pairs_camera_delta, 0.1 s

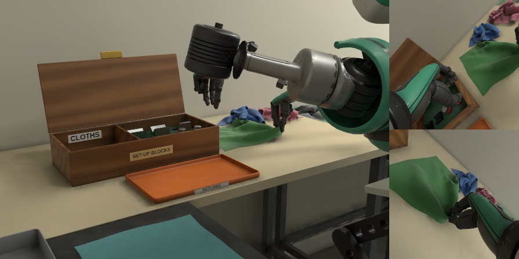R 289 -10 1472, 1 96 27, -53 -23 82, 0, tips 15 40 125, 25 50 125, 7 49 126, -10 43 56, -22 42 51. L 56 -82 1324, 2 96 28, 32 26 -91, 34, tips 15 -23 124, 24 -72 125, 6 -72 125, -10 -40 66, -22 -39 59. Base. Camera 434, -1 -96 -27

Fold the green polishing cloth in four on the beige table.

R: position x=+20 y=+2 z=-7 thumb thumb_x=+7 thumb_y=+44 thumb_z=-26 index index_x=-7 index_y=-20 index_z=-11 middle middle_x=-4 middle_y=-22 middle_z=-15 ring ring_x=+0 ring_y=-1 ring_z=+1 little little_x=+1 little_y=-1 little_z=+1 | L: position x=+24 y=+3 z=-3 rotation rx=+0.0 ry=-1.0 rz=-0.3 grip=+2 thumb thumb_x=+0 thumb_y=+2 thumb_z=+0 index index_x=+0 index_y=+0 index_z=+0 middle middle_x=+0 middle_y=+0 middle_z=+1 ring ring_x=+0 ring_y=+0 ring_z=+1 little little_x=+0 little_y=+0 little_z=+0 | base forward=+0 left=+0 turn_left=+0.0
